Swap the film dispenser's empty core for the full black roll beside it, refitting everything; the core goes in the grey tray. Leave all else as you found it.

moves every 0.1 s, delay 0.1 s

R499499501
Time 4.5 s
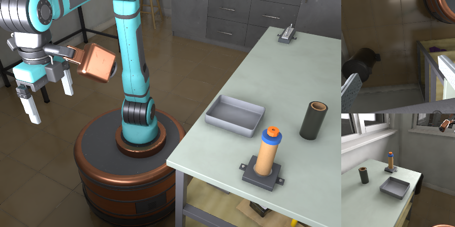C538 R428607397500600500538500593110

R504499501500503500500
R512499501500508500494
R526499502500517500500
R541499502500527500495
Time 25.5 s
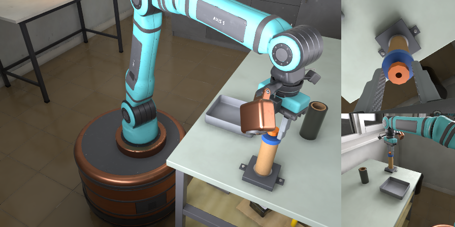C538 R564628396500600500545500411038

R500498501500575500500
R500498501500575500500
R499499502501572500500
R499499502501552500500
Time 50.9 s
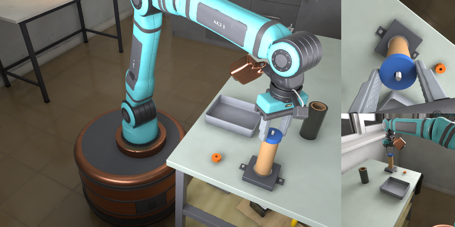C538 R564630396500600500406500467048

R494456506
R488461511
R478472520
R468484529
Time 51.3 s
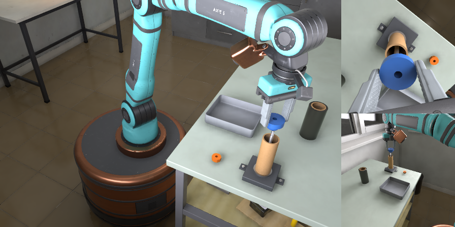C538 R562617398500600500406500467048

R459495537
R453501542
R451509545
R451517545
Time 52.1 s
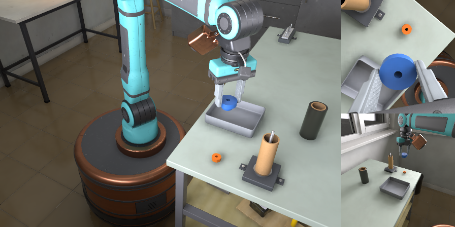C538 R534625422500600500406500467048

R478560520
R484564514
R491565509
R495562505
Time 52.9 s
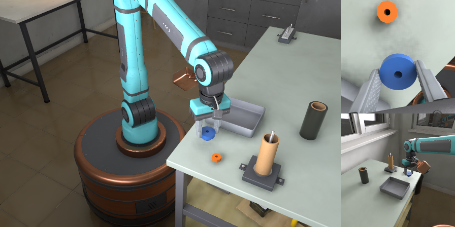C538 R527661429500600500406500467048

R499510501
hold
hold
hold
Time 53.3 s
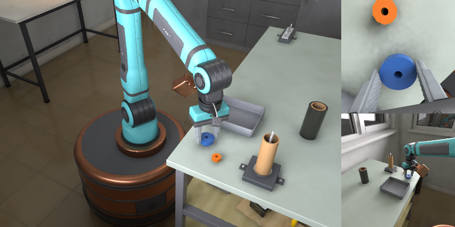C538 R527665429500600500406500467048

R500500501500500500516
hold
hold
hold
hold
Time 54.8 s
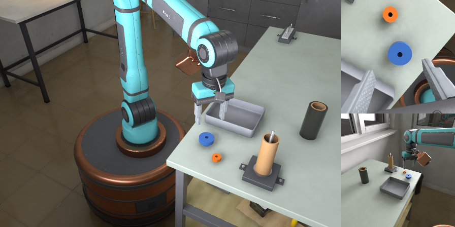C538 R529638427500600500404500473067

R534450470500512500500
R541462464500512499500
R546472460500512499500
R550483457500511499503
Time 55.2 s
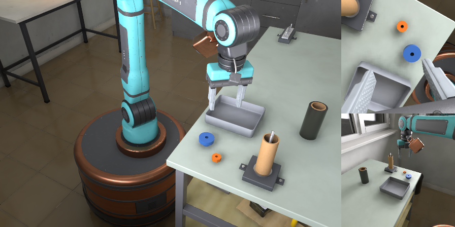C538 R540623417500600500401500486067

R551491456499510500500
R548499458499509500500
R543506462499509500500
R534518471500508499500
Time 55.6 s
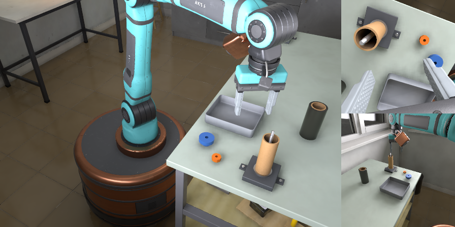C538 R556620404499600500400499498070

R525531479500508499500
R514542488
R506546495
R502541499
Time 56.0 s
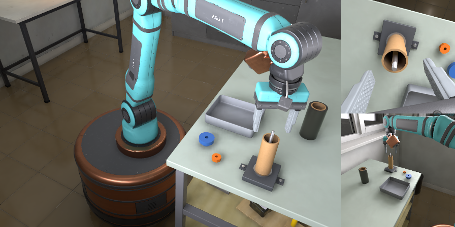C538 R564631396500600501400500506070

R500531501499501500500
R500519502
hold
R499502502500500500500
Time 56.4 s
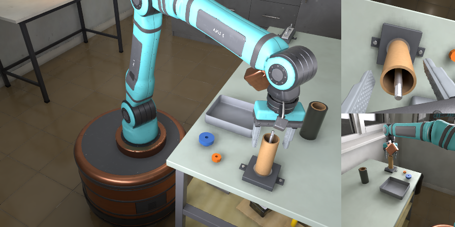C538 R564641396500600500400500507070

R499499501500500500468
hold
hold
hold
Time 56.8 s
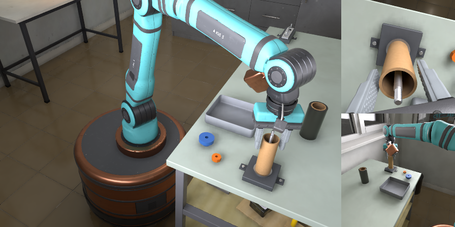C538 R564641396500600500400500507042

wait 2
R499491501
R499480501
R499463501
R500449502
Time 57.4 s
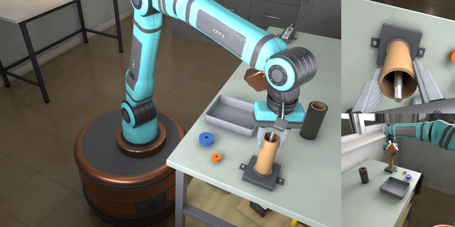C538 R564638396500600500400500507042

R500437501
R500431501
R499429501
R499431503
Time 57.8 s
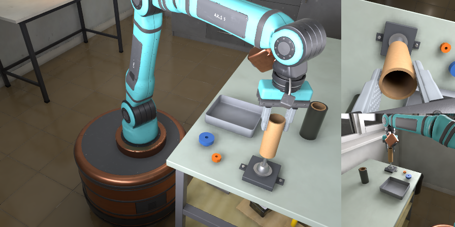C538 R564619396500600500400500507042

R498438507
R498448515
R496463527
R494477541
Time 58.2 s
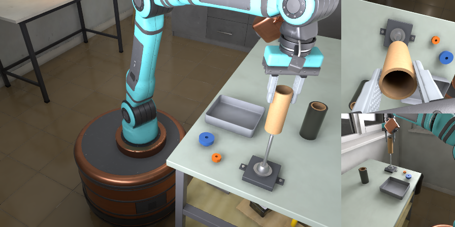C538 R563600398500600500400500507042

R492488555
R490494564
R490498569
R490501572
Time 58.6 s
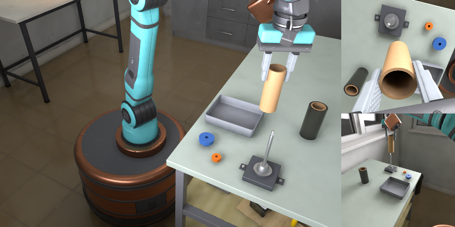C538 R561596415500600499400500507042

R489506572
R489512571
R490522567
R491532562
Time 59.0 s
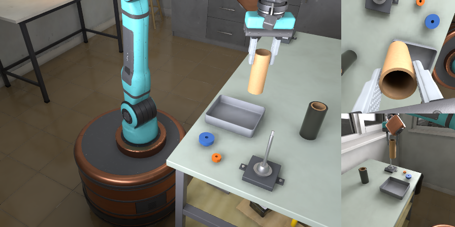C538 R558599438500600499400500507042

R492544553
R493553544
R494561532
R496565522
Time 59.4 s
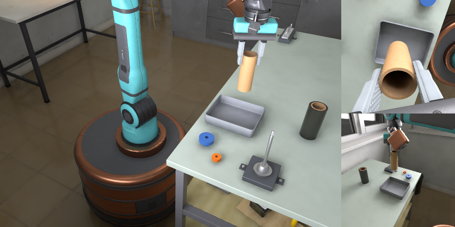C538 R556613454500600499400500507042

R497567513
R498565507
R498555504
R499543502
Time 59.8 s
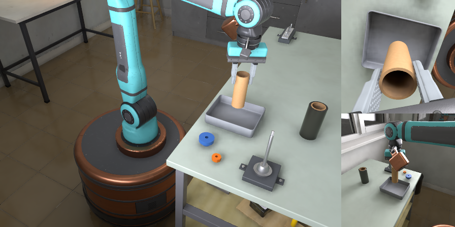C538 R555635458500600500400500507042

R499530501
R499521501
hold
R499505501
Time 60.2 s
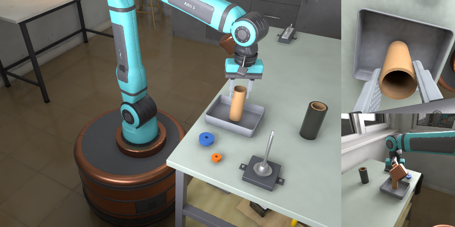C538 R555645458500600500400500507042

hold
hold
R500500501500500500520
hold
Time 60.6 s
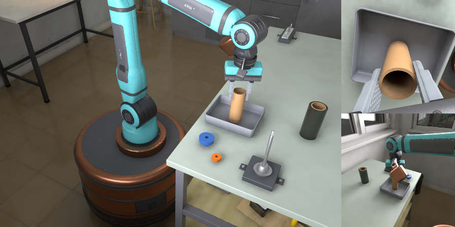C538 R555646458500600500400500507043

hold
hold
R499498500
hold
hold
R499499501
R499499501
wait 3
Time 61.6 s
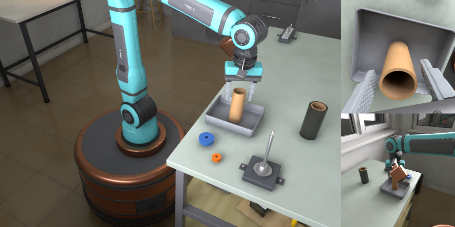C538 R555646458500600500400500507062

hold
R499499500
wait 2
R499491500
R500481500
R501467500
R503458500500500500504
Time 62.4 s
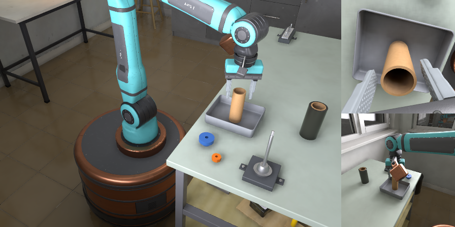C538 R555642458500600500400500507062

R513457496
R525464492500500500506
R540477486
R552488482500500500503
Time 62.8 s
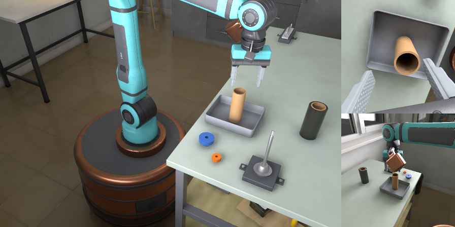C538 R562630456500600500400500507069

R560495480
R565498479500499500504
R567499478
R568500477500499499503
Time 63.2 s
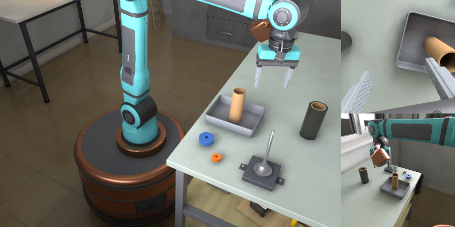C538 R582629449499600500400499506076

R568500477
R565500478
R558501481
R547504485
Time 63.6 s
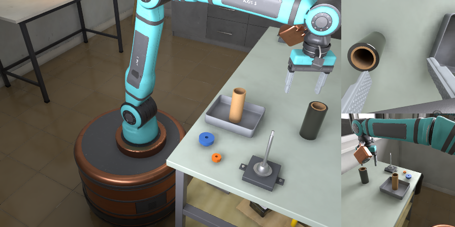C538 R603629442500600500400500506079

R532510490
R519515494500500500503
R509513498
hold
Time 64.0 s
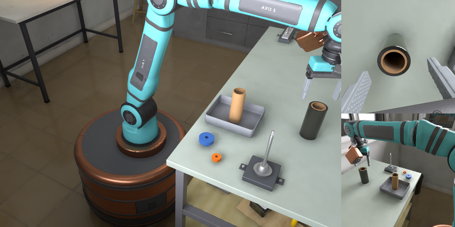C538 R612633439499600500400499506082

hold
hold
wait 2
R501507500
R501516500
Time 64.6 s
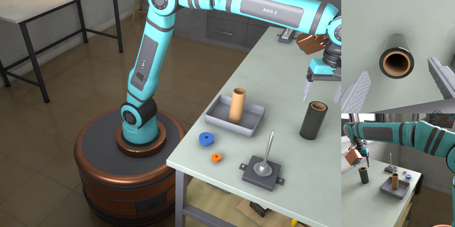C538 R612634439500600500400500506082

R501527500
R500532501
R500530501
R499524501
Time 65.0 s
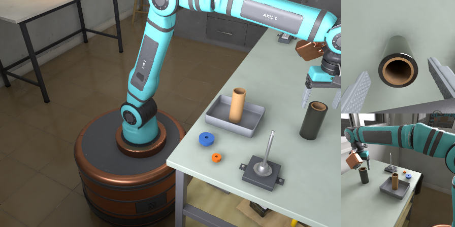C538 R612642439499600500400499506082

R499514501
R499507501
hold
R500499501500500499467
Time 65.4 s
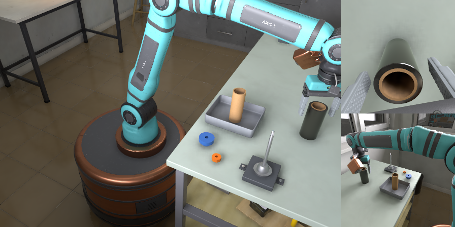C538 R612648439500600500400500506082

hold
hold
R499499501
hold
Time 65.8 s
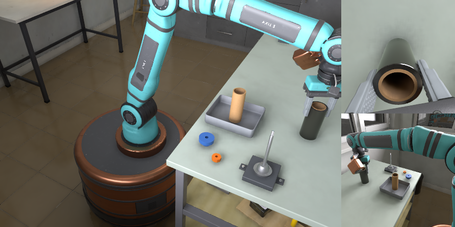C538 R613648439500600500400500506054

hold
R499491501
R499480500
R499463501
R499448500
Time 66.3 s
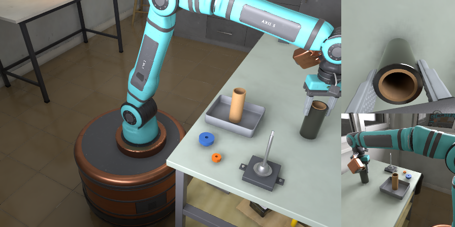C538 R612645439500600500400500506054

R498437500
R496431497
R491429493
R485430489
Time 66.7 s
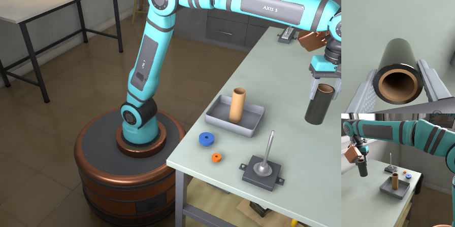C538 R612625438500600501400500506054

R477434482
R470440476
R462449469
R456458464
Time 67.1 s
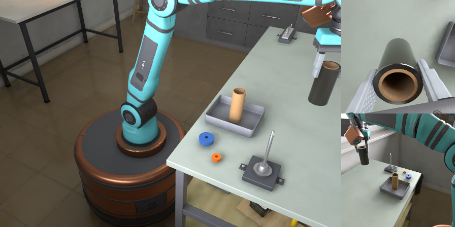C538 R605605432501600501400501506054

R451469459
R448477456
R446486455499501501500
R445492454
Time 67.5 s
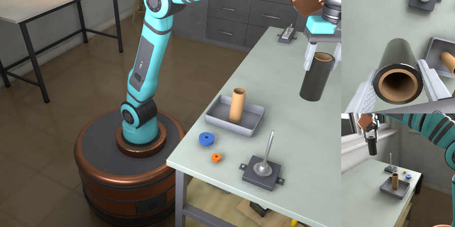C538 R590595418501600501400501506054

R445496455
R448499457
R453504462
R461511468
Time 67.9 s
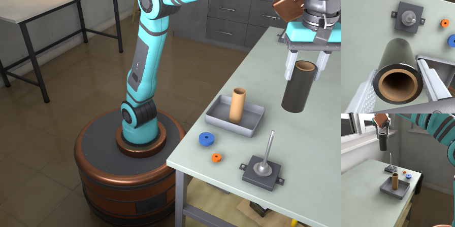C538 R573594404500600501400500506054

R472524478
R483538488
R492552496
R497561500
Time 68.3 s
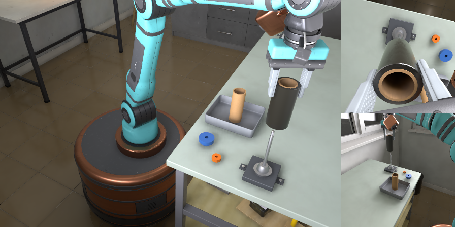C538 R564603396500600500400500507054

R498567501
R499568501
R499562502
R499552502
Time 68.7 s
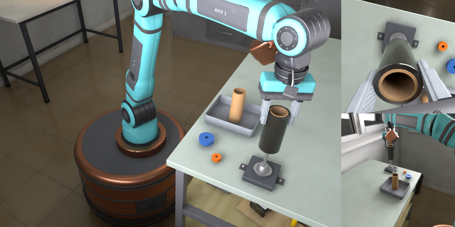C538 R564625396500600500400500507054

R499540502
R499529502
R499522501
R499518501
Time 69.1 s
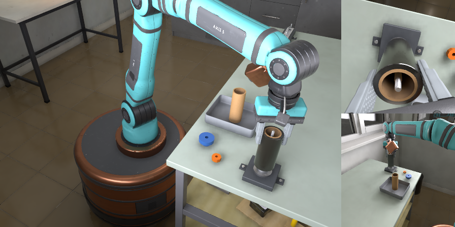C538 R564638396500600500400500507054

R500511501
hold
hold
hold
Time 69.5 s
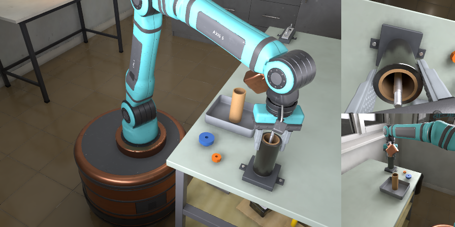C538 R564642396500600500400500507054

R500501501500500500518
hold
hold
hold
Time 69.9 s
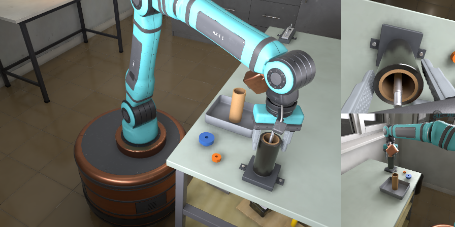C538 R564643396500600500400500507072

hold
hold
R499498501
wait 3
R500490501
R500481501
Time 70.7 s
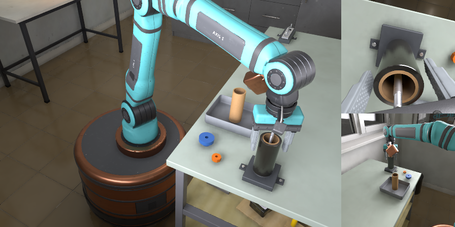C538 R564642396500600500400500507072

R499466502500499500500
R497455503500498500500
R491448508500496500500
R484450515500493500500
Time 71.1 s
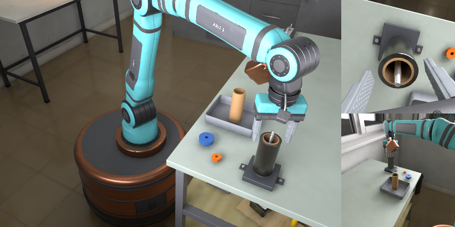C538 R563630396500600500400500505072

R472462526500492500500
R463476534500491500500
R455489541500491500500
R451498545500491500500
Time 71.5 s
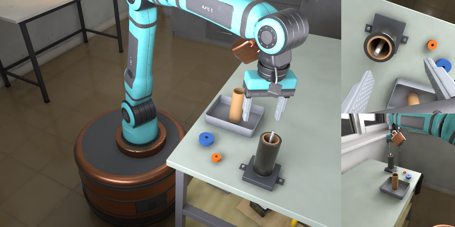C538 R553621405500600500400500495072

R449507547500490500500
R450516546500489500500
R453528542500489500500
R459539538500488501500
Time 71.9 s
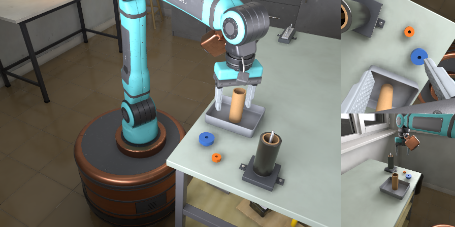C538 R537625420501600500401501483072

R467550530500488501500
R475557523500489501500
R483561515500490500500
R490560510500492500500
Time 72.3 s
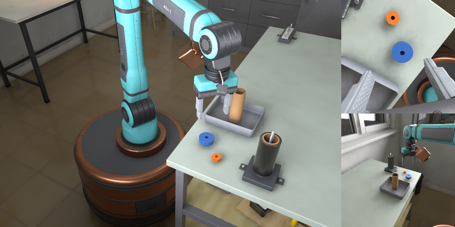C538 R528642427500600500404500471072

R495550506500494500500
R498537503
R499521502
hold
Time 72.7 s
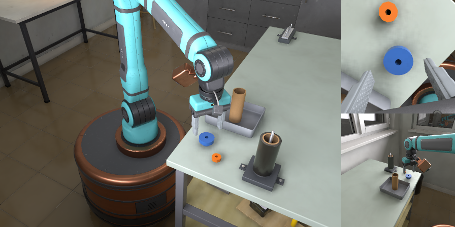C538 R527657429500600500406500466072

hold
hold
hold
R500507501
R500515501
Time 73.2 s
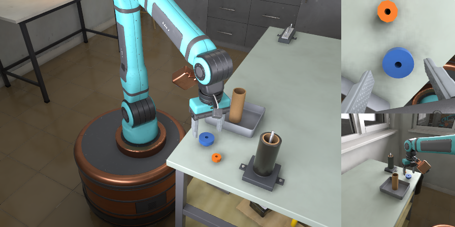C538 R527658429500600500406500466072

R499520501
R499519501
R499512501
hold
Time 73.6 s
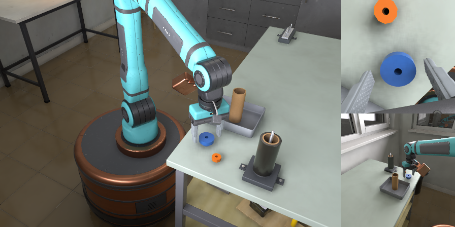C538 R527664429500600500406500466072

R500502501
R500500501500500500468
hold
hold
